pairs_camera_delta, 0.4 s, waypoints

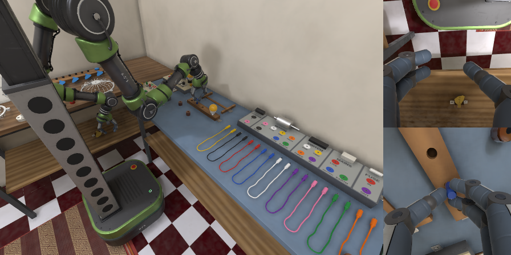R 39 -173 1057, -7 77 63, -94 15 -30, 1, tips 0 -8 145, 12 12 146, -12 8 147. L -556 21 1194, 0 76 65, -84 35 -41, 40, tips 0 29 145, 12 -28 147, -12 -28 146. Base. Camera 1413, 0 -76 -65

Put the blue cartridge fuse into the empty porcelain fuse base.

R: position x=-131 y=-73 z=+25 rotation rx=+0.0 ry=-3.2 rz=-3.0 grip=-1 thumb thumb_x=+0 thumb_y=+3 thumb_z=+0 index index_x=+0 index_y=-4 index_z=-2 middle middle_x=+0 middle_y=-2 middle_z=-1 | L: position x=+0 y=+0 z=+0 grip=+1 thumb thumb_x=+0 thumb_y=+0 thumb_z=+0 index index_x=+0 index_y=+0 index_z=+0 middle middle_x=+0 middle_y=+0 middle_z=+0 | base forward=+0 left=+0 turn_left=+0.0
